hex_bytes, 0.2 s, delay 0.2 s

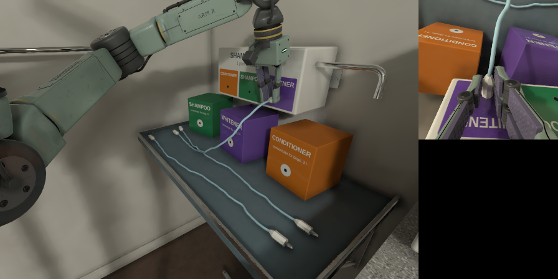R 171 133 564, 21 96 17, -64 0 77, 17. Base. Camera 382, -1 43 90, 100 2 0

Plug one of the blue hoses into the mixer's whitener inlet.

7E780080381281B80EBA1800800800
